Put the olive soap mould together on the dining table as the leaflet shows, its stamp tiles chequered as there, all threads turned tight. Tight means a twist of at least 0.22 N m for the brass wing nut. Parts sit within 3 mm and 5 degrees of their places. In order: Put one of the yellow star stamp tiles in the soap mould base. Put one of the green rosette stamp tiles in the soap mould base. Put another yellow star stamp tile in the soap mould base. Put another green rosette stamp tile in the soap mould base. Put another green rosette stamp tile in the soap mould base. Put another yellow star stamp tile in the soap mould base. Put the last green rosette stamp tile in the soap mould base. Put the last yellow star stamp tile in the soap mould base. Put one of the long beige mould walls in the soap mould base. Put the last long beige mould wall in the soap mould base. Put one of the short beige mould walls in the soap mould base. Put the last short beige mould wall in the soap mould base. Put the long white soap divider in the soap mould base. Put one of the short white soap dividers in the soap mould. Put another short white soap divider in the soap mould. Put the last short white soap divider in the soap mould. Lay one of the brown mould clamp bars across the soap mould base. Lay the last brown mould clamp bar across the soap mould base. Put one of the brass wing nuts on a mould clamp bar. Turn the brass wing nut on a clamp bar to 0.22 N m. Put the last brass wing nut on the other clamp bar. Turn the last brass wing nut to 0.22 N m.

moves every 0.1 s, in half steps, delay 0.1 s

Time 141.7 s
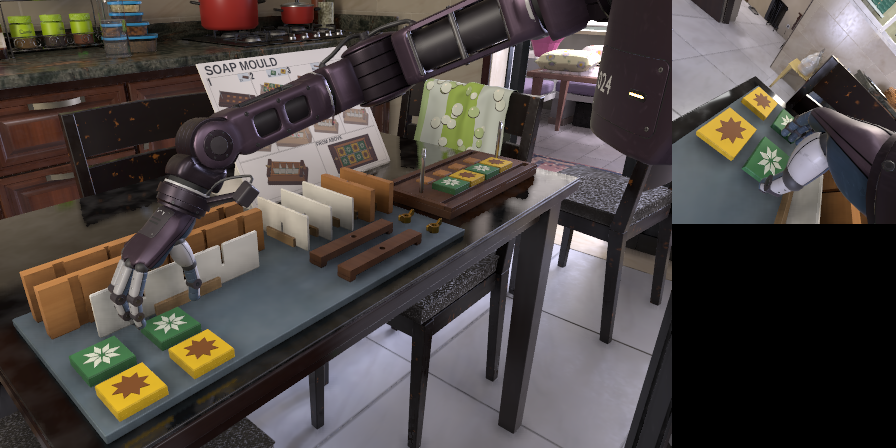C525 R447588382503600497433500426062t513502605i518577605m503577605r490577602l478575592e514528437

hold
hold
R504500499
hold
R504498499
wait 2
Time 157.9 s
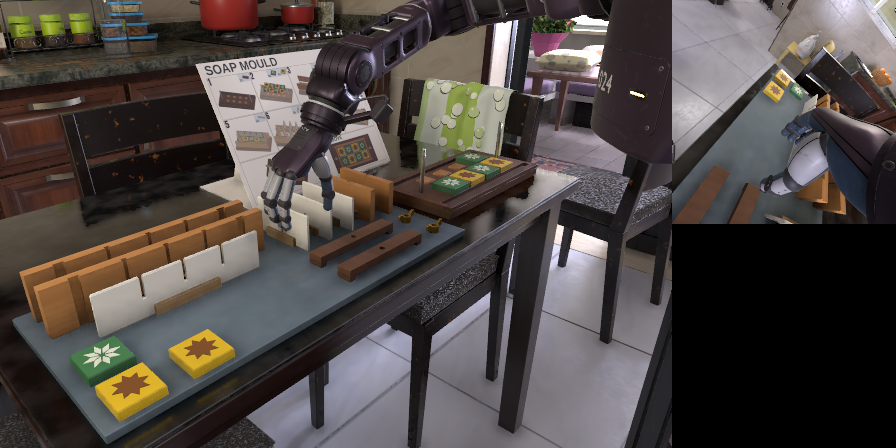C525 R485574410507600503426507433062t512502605i517577606m504576605r489577603l476578591e540511470

R441520405495490504500
R442522406495492504500e423526435
R442524406495494504500e428524429
R443524410495496506500
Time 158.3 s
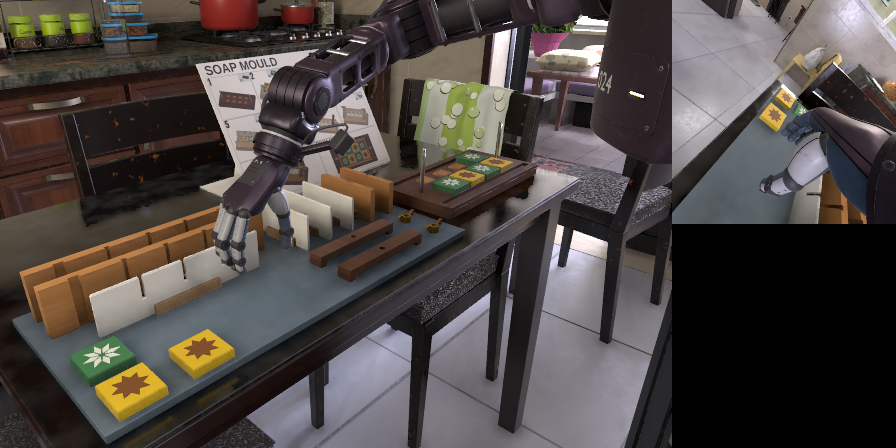C525 R474578392506600501431505428062t513502605i517577606m504576605r489577603l476578591e526515459

R445526412
R453526424497498503500
R464524442497500503500
R480522468
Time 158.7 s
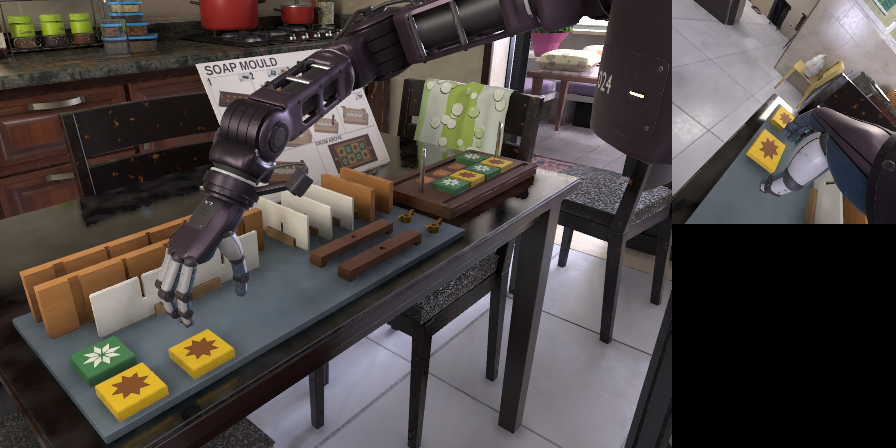C525 R463583373505600498432502426062t513502605i517577606m504576605r489577603l476578591e514521443

R493520490
R500514500
R502508499
hold
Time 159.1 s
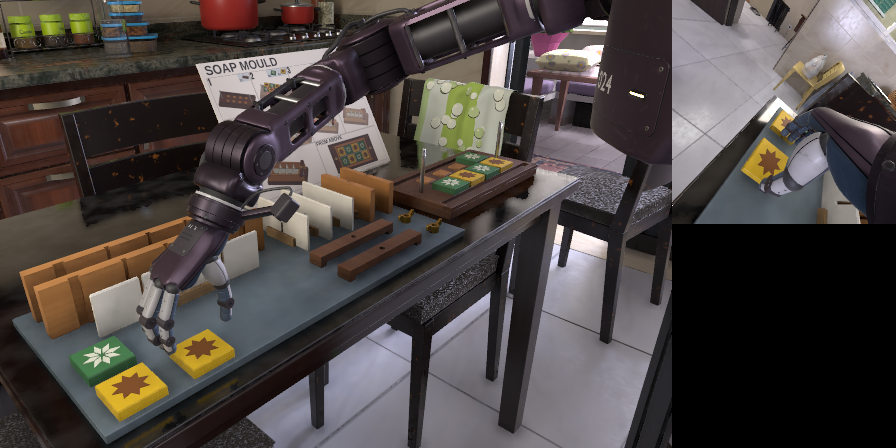C525 R460588369504600497432500427062t513502605i517577606m504576605r489577603l476578591e513524438

hold
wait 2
R502500499
R504500501
hold
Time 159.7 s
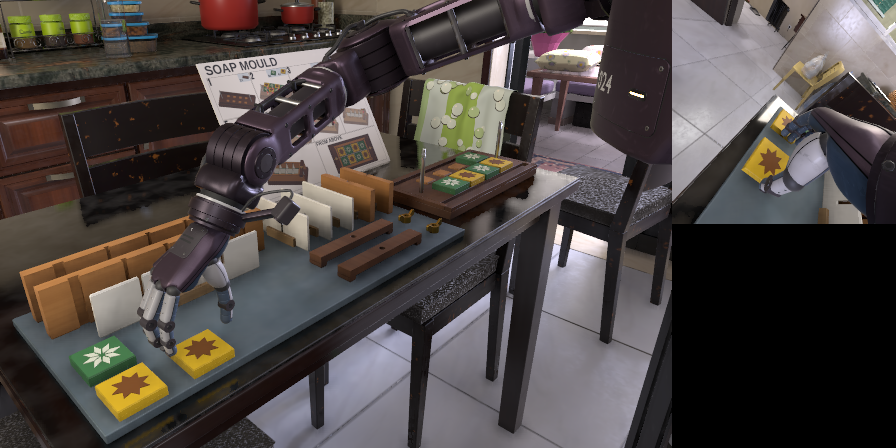C525 R460588369504600497432500427062t513502605i517577606m504576605r489577603l476578591e513525438

hold
hold
R502510499
R502520499
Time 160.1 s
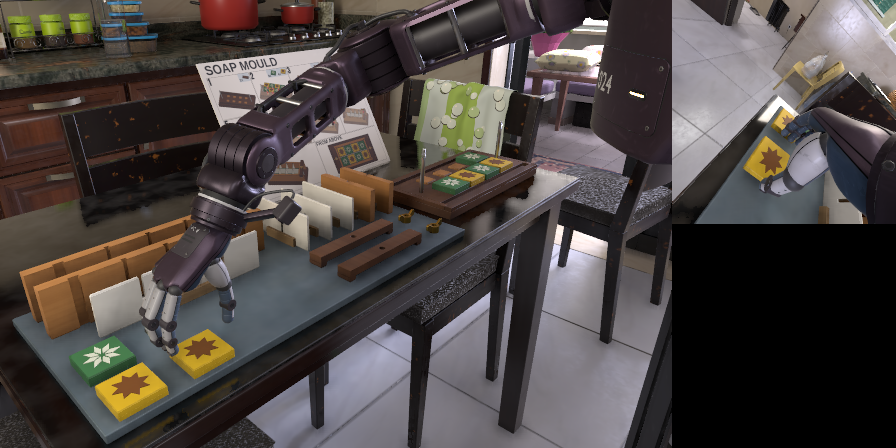C525 R460588370504600497432500427062t513502605i517577606m504576605r489577603l476578591e513525439

R502526499
R501528498t500505500i500496500m500495500r500496500l501496501
R501524498l501495501
R502516499m500495500r500496500l500494501
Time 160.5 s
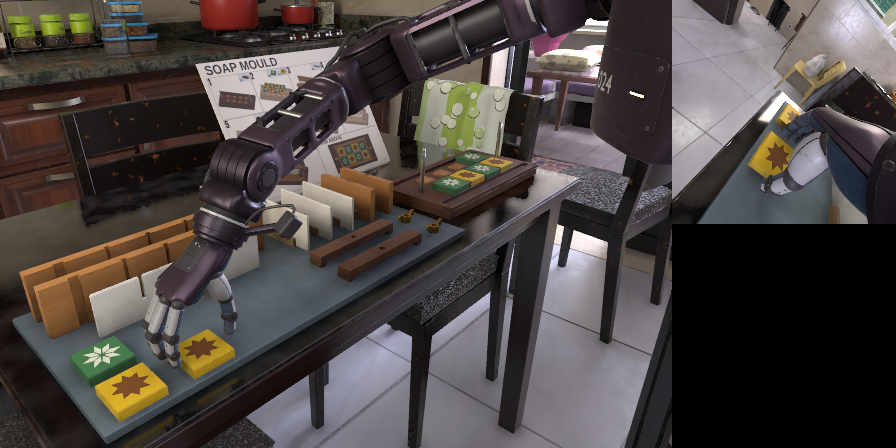C525 R460594370504600497432500427060t513503605i517576606m504575605r489576603l477577591e514527437

R502506499t500504500i500496500m500495500r500496500l500495500
Rt500504500m500495500r500495500l500496500
Rt500499500i500496500m499500500l500496500
Rt500502500i501500500m500499500r500496500l500499500
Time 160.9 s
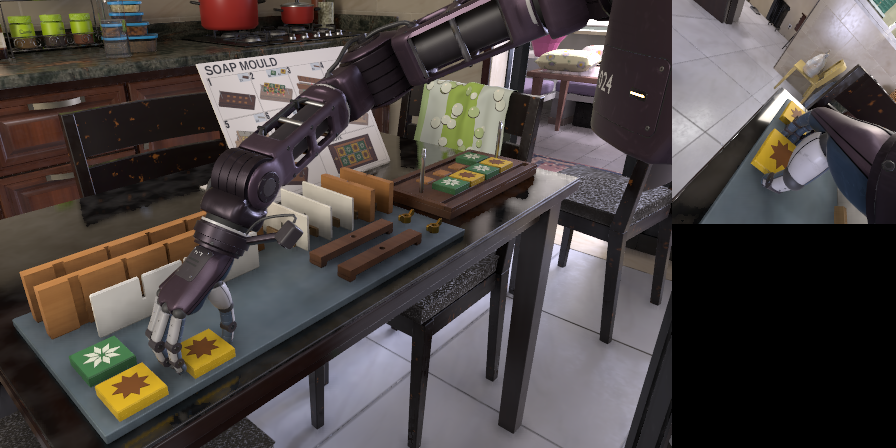C525 R460595370503600497432500427052t513507605i517571606m504571605r489571603l477569592e514528437

Rt500508500i500499500
Rt500511500i500498500m500498500r500500499
Rt500509500i500496500m500497500r500499499
hold
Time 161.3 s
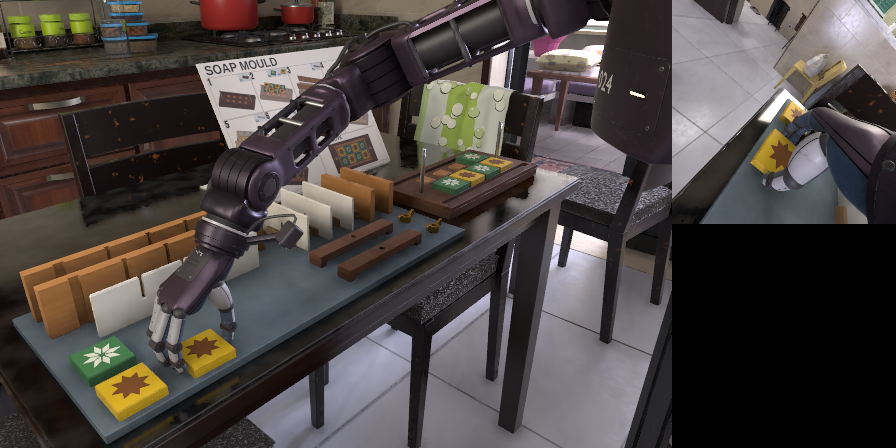C525 R461595370503600497432500427050t513508605i517571606m503571605r489570602l477568592e514528437

hold
R502492499
R506482505
R516474527500504500500e510480535
R530470552502508499500
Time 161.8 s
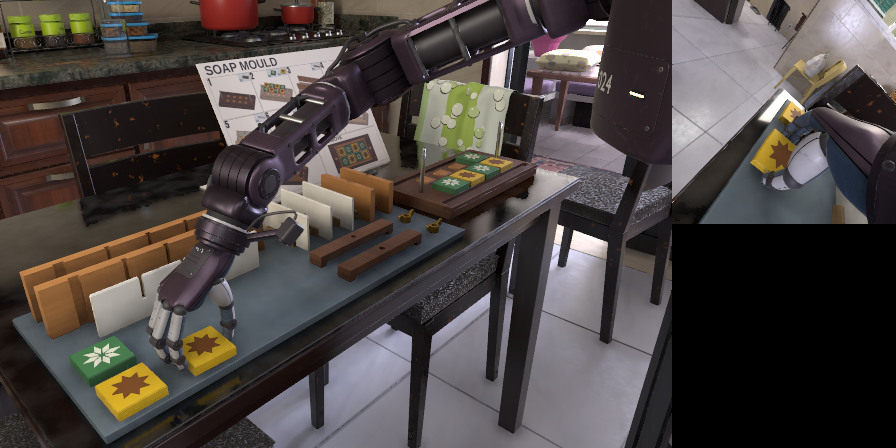C525 R461594370503600497432500427050t513508605i518571606m503571605r489570602l477568592e514528438

R541468571502512499500
R549468584501516498500
R551470589501516498500
R551470591503516497500
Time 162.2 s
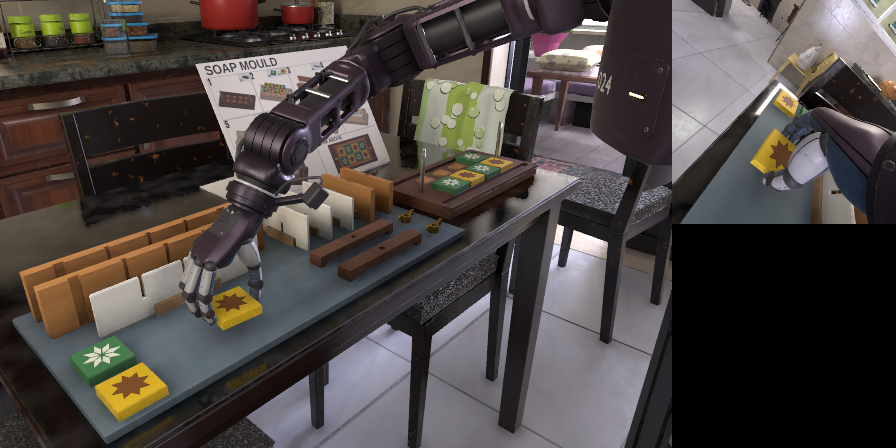C525 R468588385504600498426501433050t513508605i518571606m503570605r489570602l477568592e522523452

R551470591503518497500
R551470591503518497500
R549472592501518496500
R547472592501520496500
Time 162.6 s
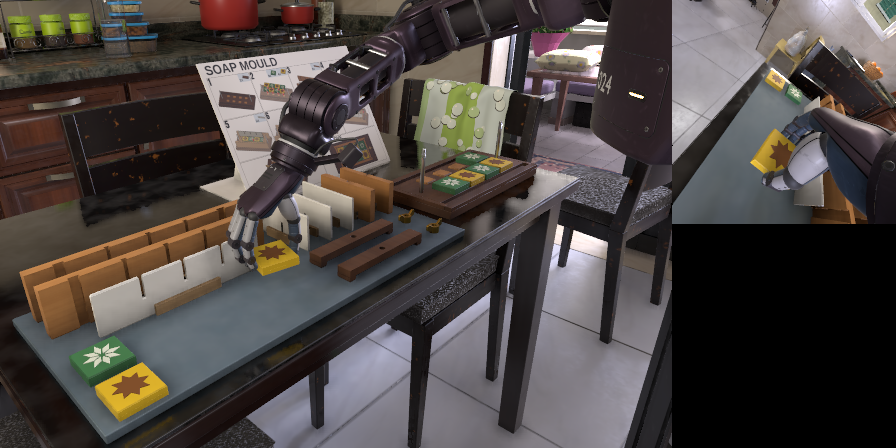C525 R479581405505600499418503443050t513508605i518571606m503570605r489570602l477568592e537517467

R547470592503520495500
R547470591503520495500
R547472591503522497500
R547472591503524497500
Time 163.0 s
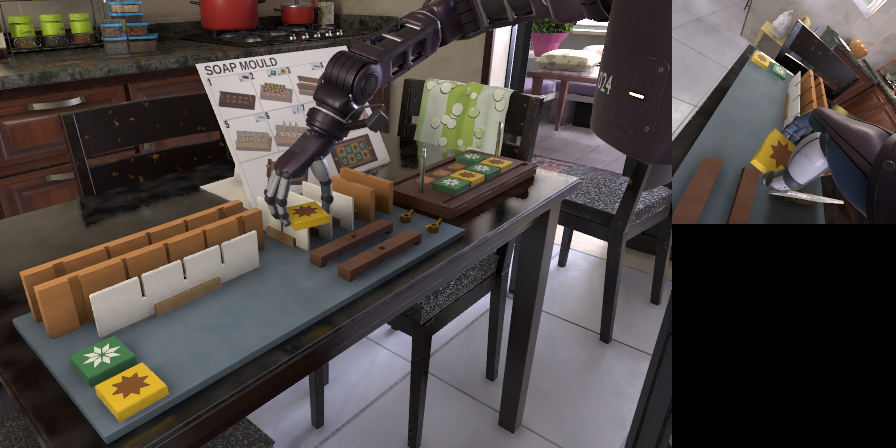C525 R489575426507600499410506456050t513508605i518571606m503570605r489570602l477568592e555508477

R546472593501524496500t499508499
R546474593501526496500
R546474595503528495500
R547476592503528495500
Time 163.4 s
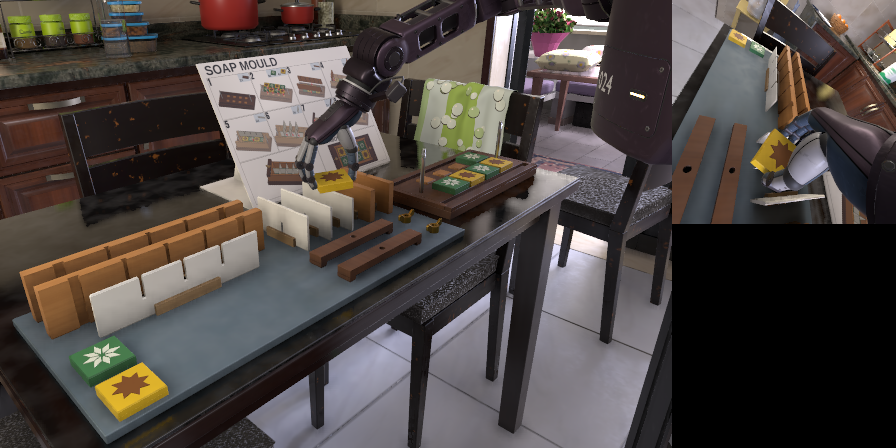C525 R500569449510600499403509476050t513508604i518571606m503570605r489570602l477568592e576497481

R547478592501528496500e565472496
R550482594501530496500e564478492
R551486591501530496500e557480490
R555490590500530494500e549478488
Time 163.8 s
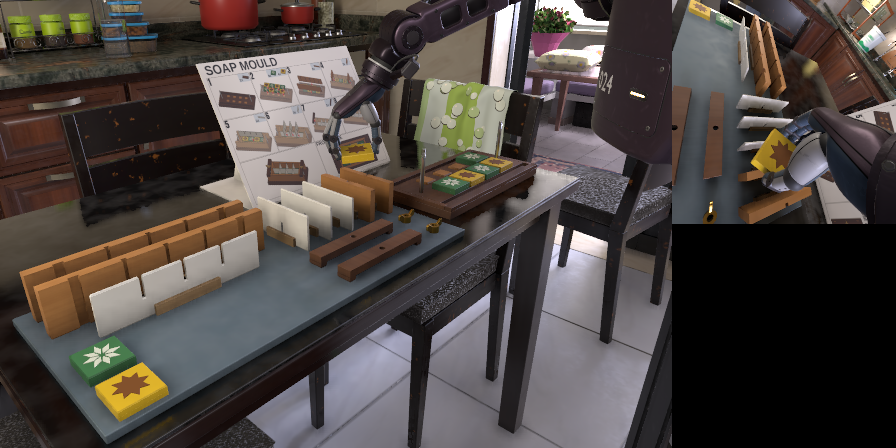C525 R509565467512599497401512495050t513508604i518571606m503570605r489570602l477568592e587493480

R559496589501532496500e544480487
R562502586501532496500e544488487
R566506583499530496500
R569512580499530496500
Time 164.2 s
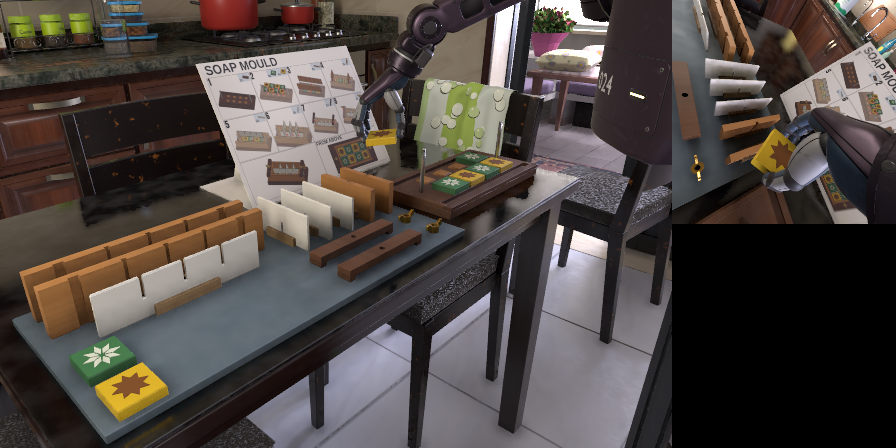C525 R523564489514599493403515520050t513508604i518571606m503570605r489570602l477568592e600489477

R572518577501530496500
R574522575501528496500
R575526572501528498500
R576530570499528498500
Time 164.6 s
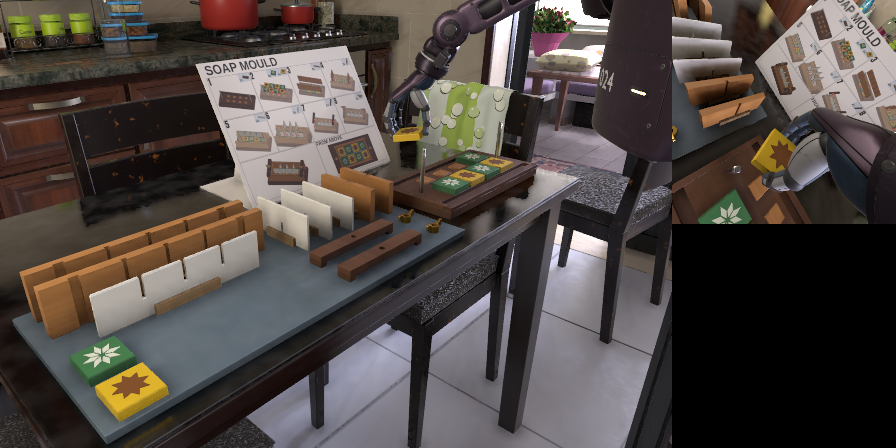C525 R537568503515598490409518538050t513508604i518571606m503570605r489570602l477568592e604487475

R577534563499526498500
R577536563501524498500
R575540559501524496500
R569542553499522498500
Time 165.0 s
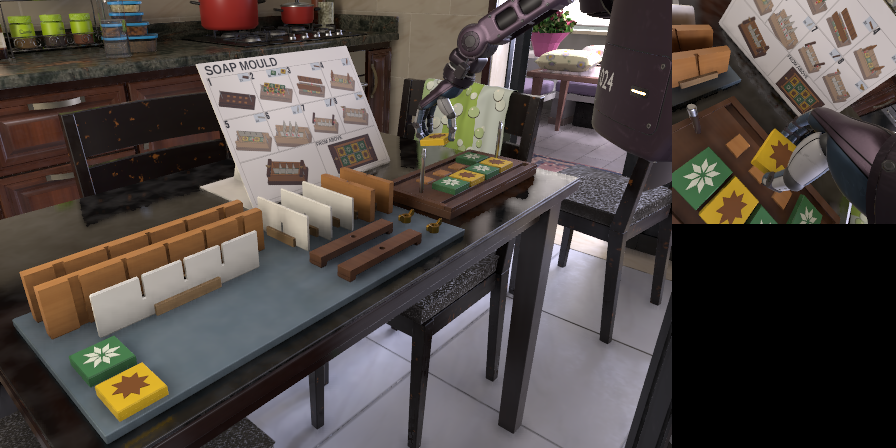C525 R555576520514598486420519557050t513508604i518571606m503570605r489570602l477568592e607493474

R553540539499516498500
R536534525501512498500
R516526512
R502520501
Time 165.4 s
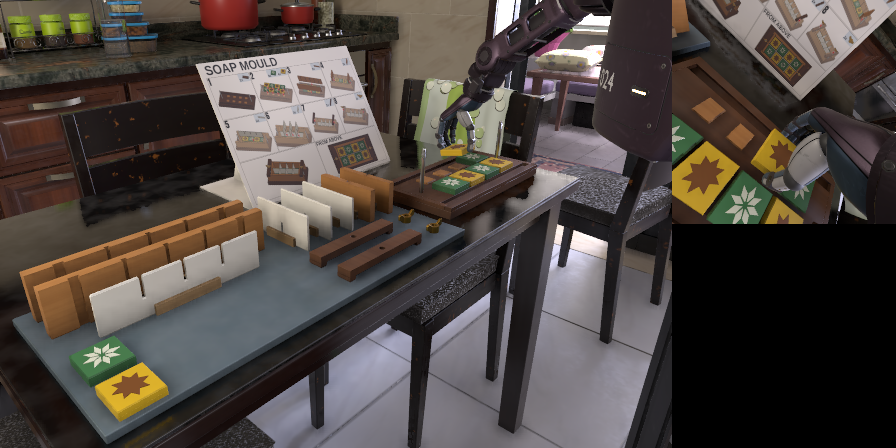C525 R565584528513598483427521565050t513508604i518571606m503570605r489570602l477568592e607498474

R497512497
R499506498500500500500
R499502498
hold
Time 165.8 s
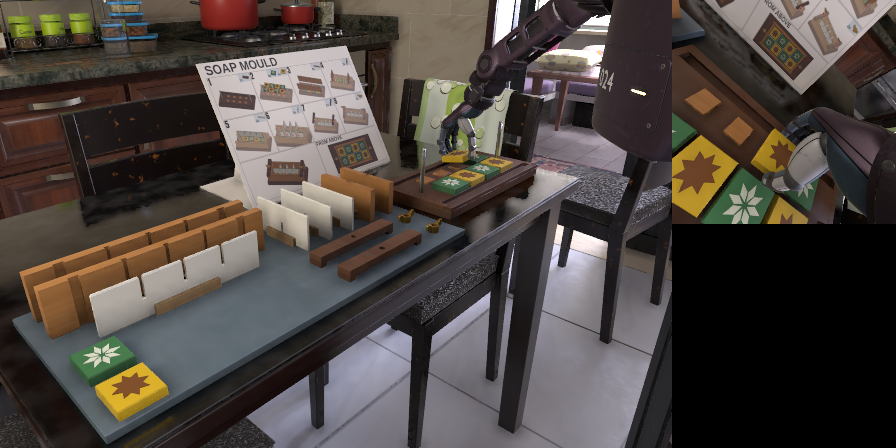C525 R566587528513598484427521565050t513508604i518571606m503570605r489570602l477568592e606501475

hold
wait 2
R496498495
R494496495
hold
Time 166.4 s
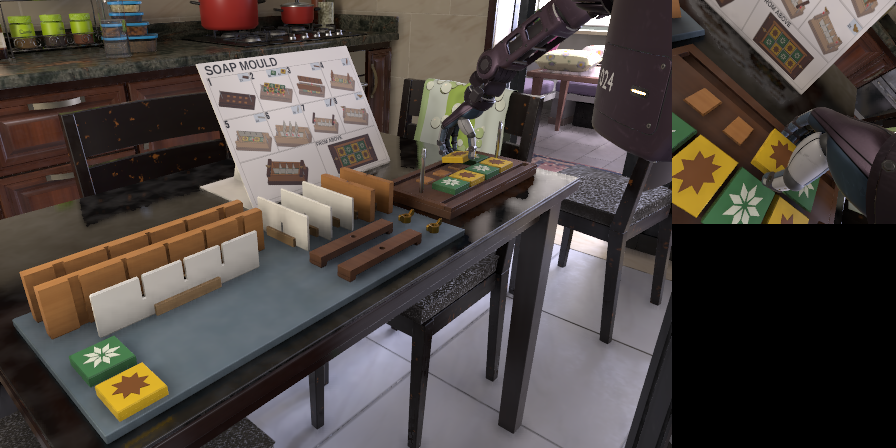C525 R566587528513598484427521565050t513508604i518571606m503570605r489570602l477568592e605500475

R497498497
hold
hold
R498500499498500501500t500516498i500492499m500495499r500497501
R498504499494500500500t501527495i500486498m500491498r501496500
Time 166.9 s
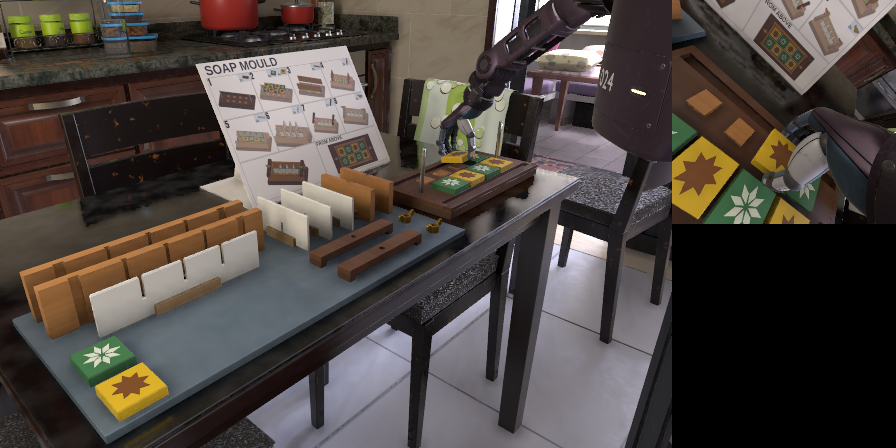C525 R565587528513598483427521565050t513508604i518571606m503570605r489570602l477568592e605501475

R498506501491502498500t502533492i500483497m500490497r501495500
R496508501493502498500t502534491i500481497m500488497r501494500l500498500
R496510499496500499500t502534491m500488498l500497500
R497510497t501526495i499486499m500491499r500496500l500498500
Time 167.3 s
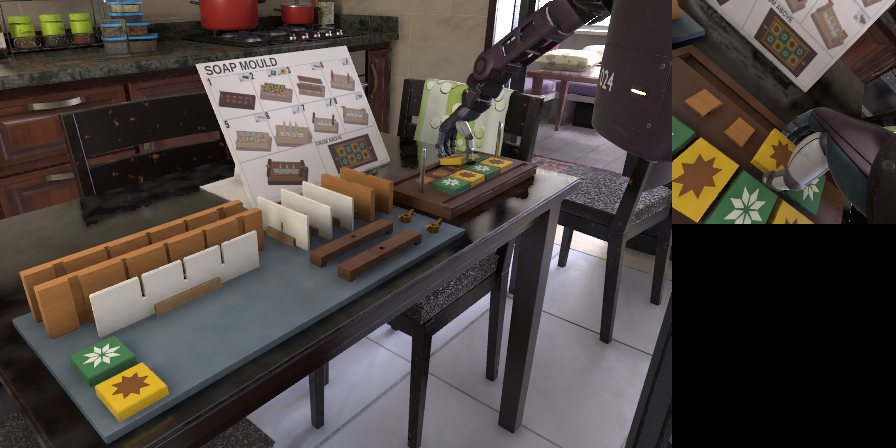C525 R565590528513597478428525565048t513509604i518570605m503569605r490569603l477566592e603504476

R501506496t500509499i500495500m500497500r500499500l500501500
Rt500499500i500501500m500501500r500501500l500504500
Rt500497500i500503500m500503500r500504500l500505500
Rt500496500i500505500m500505500r500506500l500506500
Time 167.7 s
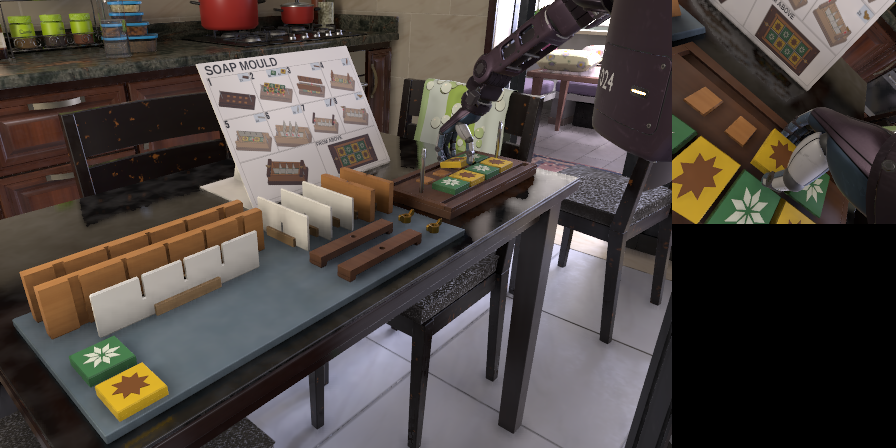C525 R565591528513597478428525564051t513507604i518571605m503571605r490570603l477568592e602505476

Rt500494500i500506500m500506500r500506499l500508499
Rt500496500i500503500m500503500
Rt500499500r500501500
Ri500499500
R499498496
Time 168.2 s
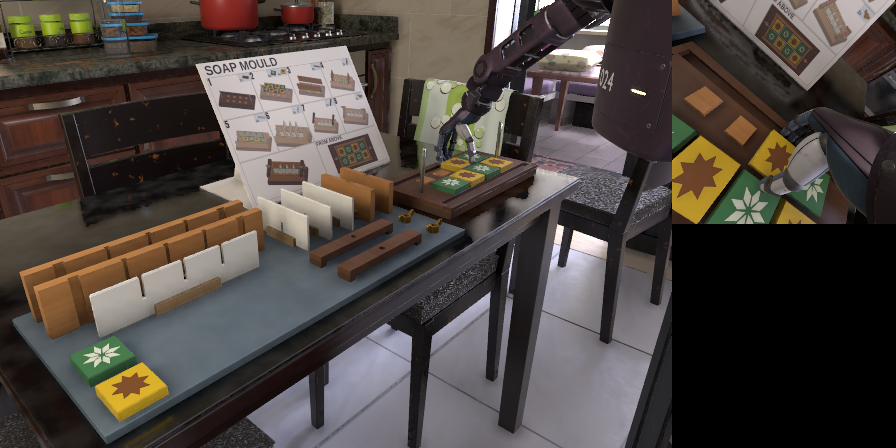C525 R565591528513597478428525564061t513502604i518576605m503576605r490576602l477577591e602505476

R500498494
R502498493
R503498495
R501498496
hold
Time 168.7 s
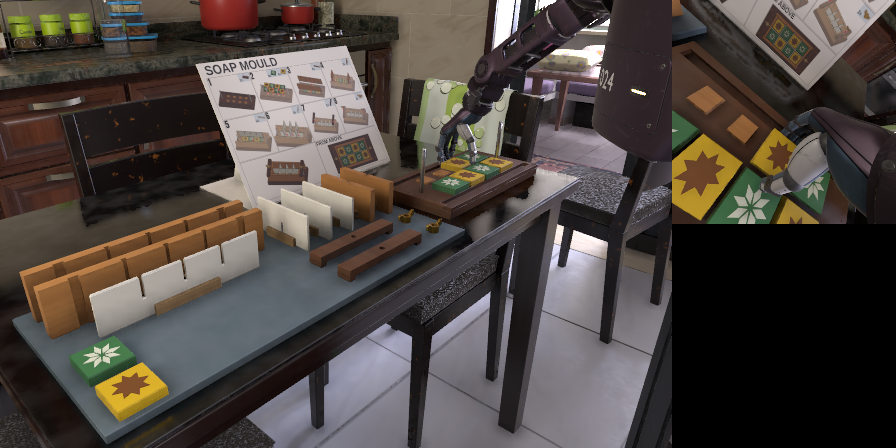C525 R566591528513597478428525564061t513503604i518576605m503576605r490576603l477577591e603504475

hold
R496482501
R494466500t500499500i500501500m500501500r500501500l500501500
R485456484502494499500
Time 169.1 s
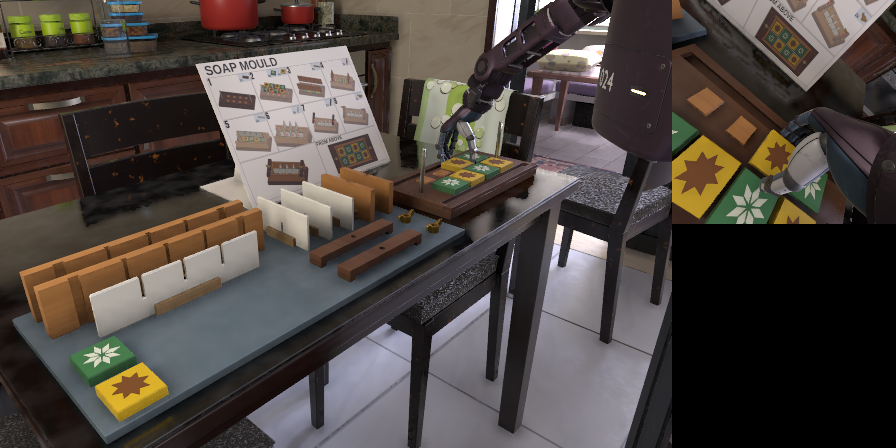C525 R565587528513597478428525564061t513503604i518576605m503576605r490576603l477577591e604502475

R473452464502488501500
R458454439501482504500
R446462420501476504500
R439468411503472503500
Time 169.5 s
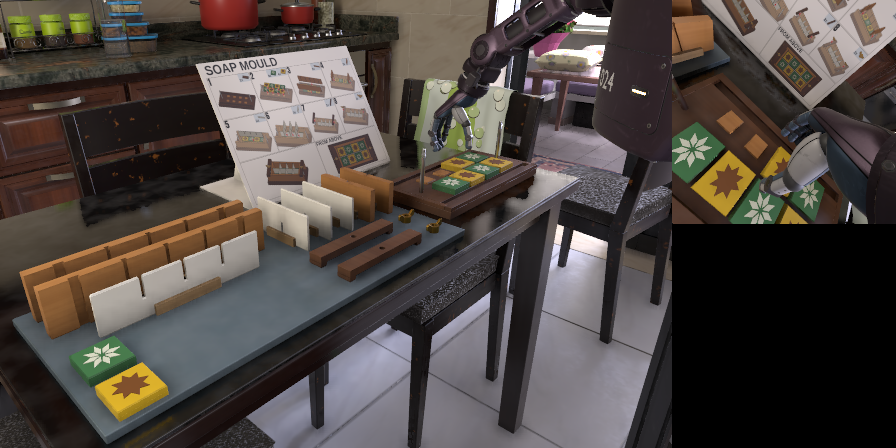C525 R558578517514597481420522555062t513502604i518577605m503577605r490577603l477577591e608492473

R434474409503470503500
R434480409501470504500e498480499
R434482407499470504500
R436484408499468504500
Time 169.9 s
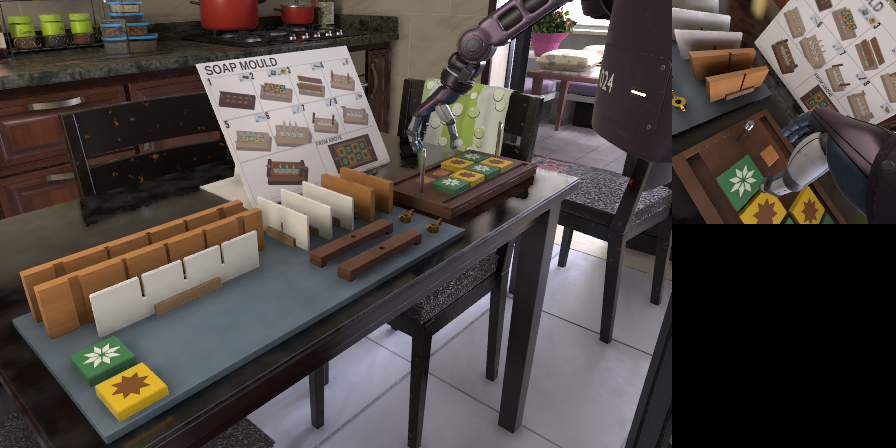C525 R546574500515598486410519539062t513502604i518577605m503577605r490577603l477577591e608487473

R434486407501468504500
R432488409501468502500
R432490409501468502500
R430492410499466502500
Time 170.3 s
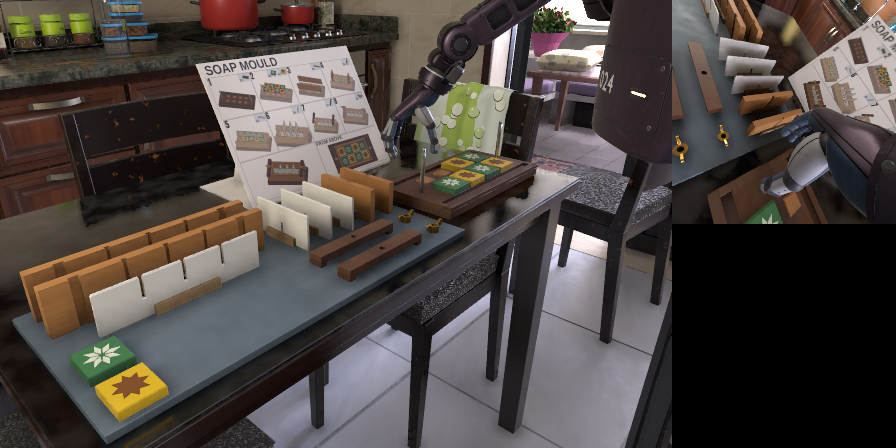C525 R531571478516598492402517513062t513502604i518577605m503577605r490577603l477577591e601486476

R433494411499466502500e453528518
R431494412501466502500e445534518
R430494410501466502500
R431496412501468502500
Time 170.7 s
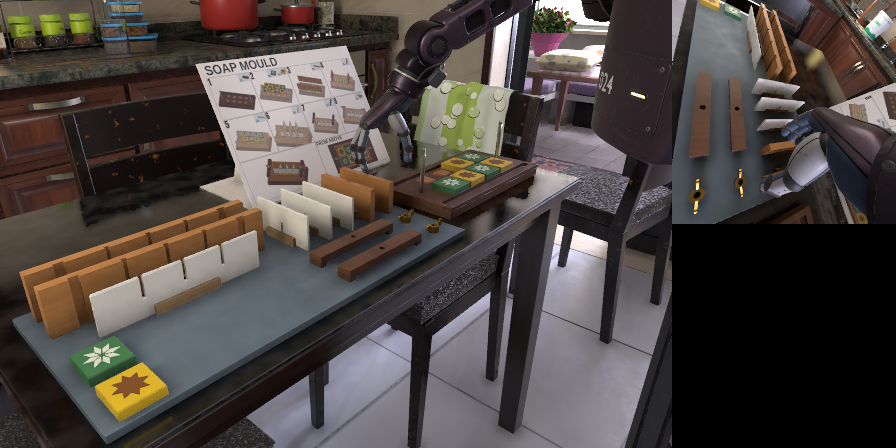C525 R516569460516599496402516488062t513502604i518577605m503577605r490577603l477577591e589492479

R428500410501468502500
R427500413501468502500
R427500413499466502500
R430502416499468502500
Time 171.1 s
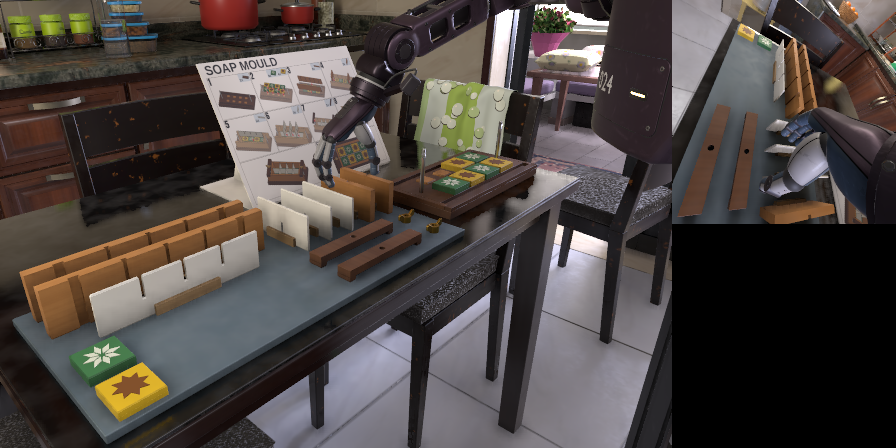C525 R501569441516599500408515465062t513502604i518577605m503577605r490577603l477577591e570500480

R430504416501470502500
R429506414501472502500
R428506415499474504500e401526468
R428506417499476504500
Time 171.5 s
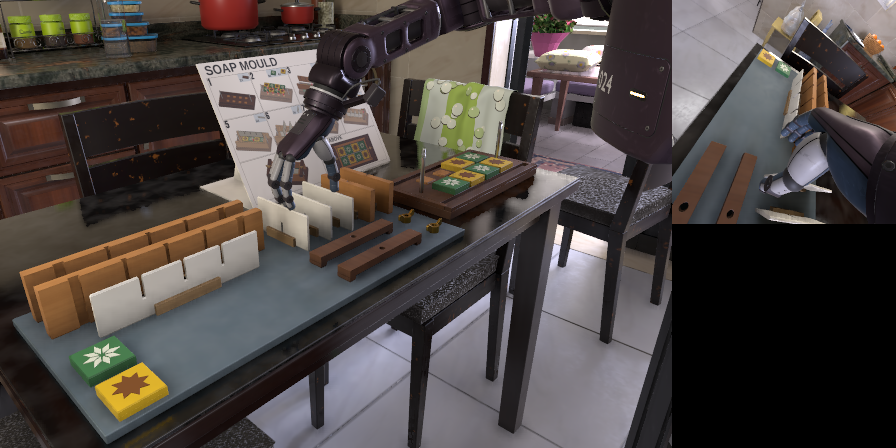C525 R486571423514599503417514446062t513502604i518577605m503577605r490577603l477577591e549507475

R429508419499476504500
R429510419499478502500
R427512419499482504500
R427514419497486505500
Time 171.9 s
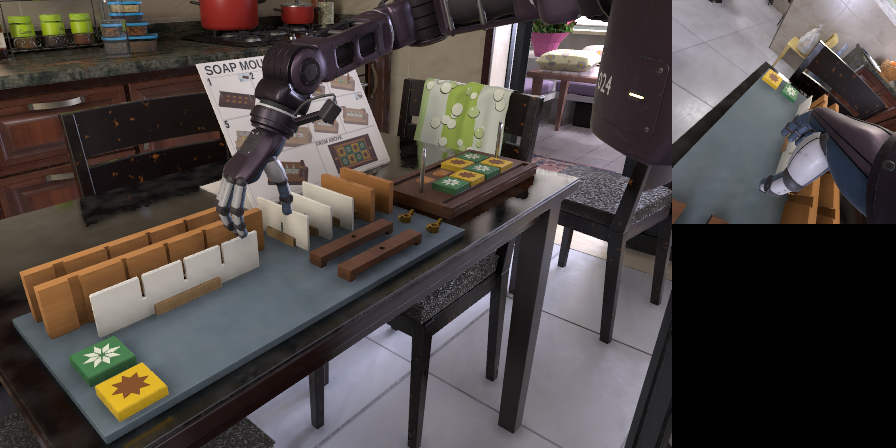C525 R472573408513599504426512434062t513502604i518577605m503577605r490577603l477577591e534511467

R427516419497488505500
R427518421497490505500
R428518423496492507500
R428520423496494507500e447518415
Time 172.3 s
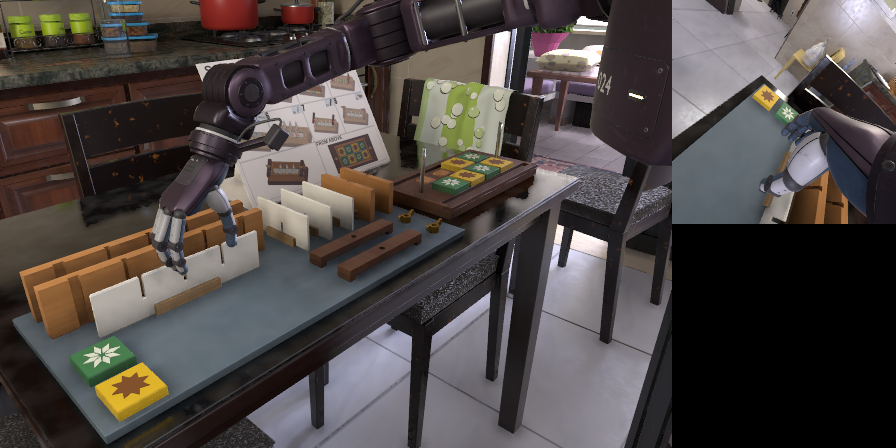C525 R456577391510599503432509428062t513502604i518577605m503577605r490577603l477577591e518516451

R428522423496496507500e450518406
R428524425496500507500e459522400
R430526431494502508500e465526393
R442526442495502506500e476522396
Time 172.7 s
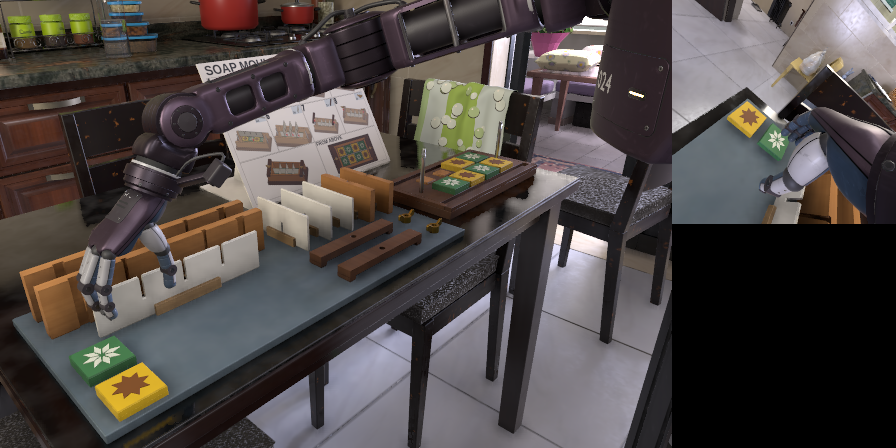C525 R441581374506600499433503426062t513502604i518577605m503577605r490577603l477577591e508521430

R457524458497502505500e485516411
R477522479
R494520493
R500514500501502502500
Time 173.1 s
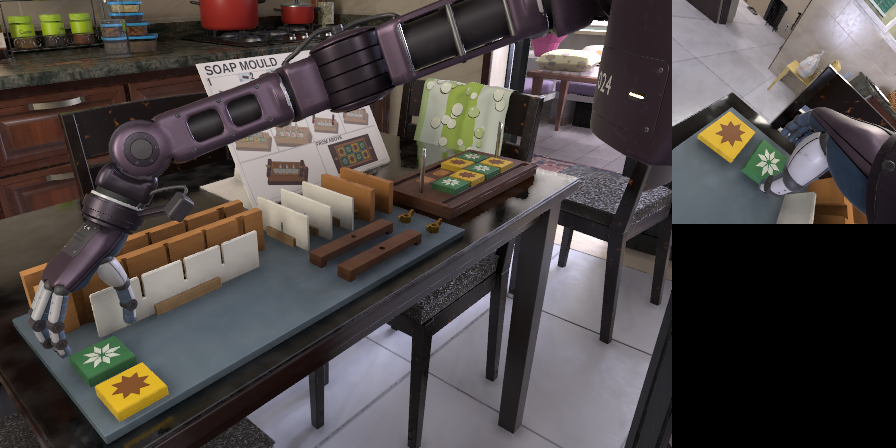C525 R433586366504600497433500426062t513502604i518577605m503577605r490577603l477577591e504524412

R500508500
hold
R502500499
hold
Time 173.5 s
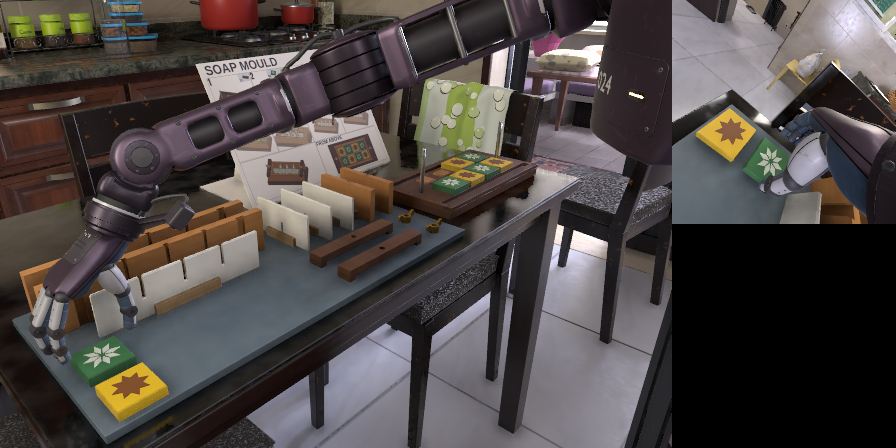C525 R433588366503600497432500426062t513502604i518577605m503577605r490577603l477577591e504525410

hold
R502500499
hold
R501504498
R501514498
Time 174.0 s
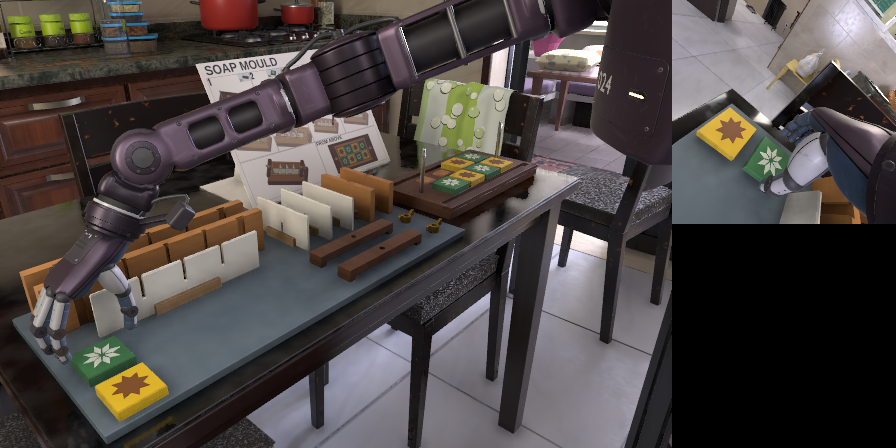C525 R433588366503600497432500427062t513502604i518577605m503577605r490577603l477577591e504526410

R502524499
R503528497
R501524498t500505500i500495500m501495500r500496500l500495501
R501518498l500495501
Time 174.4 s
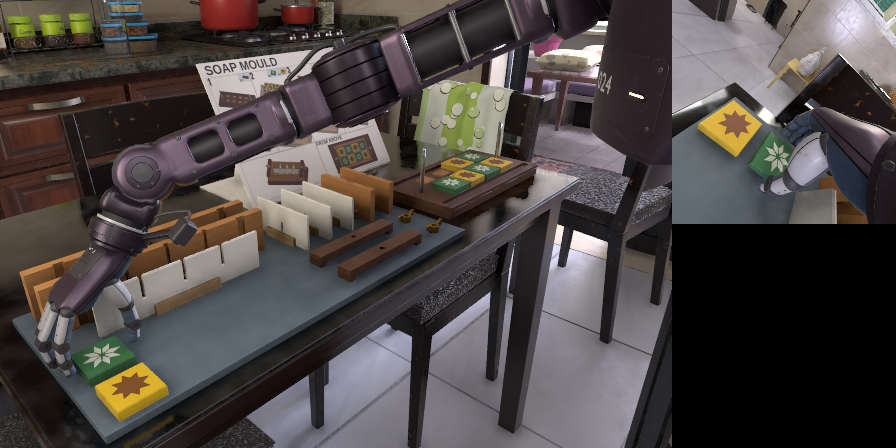C525 R433594366503600497432500426060t513503604i518576605m503576605r490576603l477576591e505528404

R502510499t500505500i500495500m500495500r500496500l500495500
R501504498t500505500i500495500m500495500r500496500l499499499
Rt500505500i500495500m500495500r500496500l499501499
R502500499t500499500i500501500r500496500l499503498
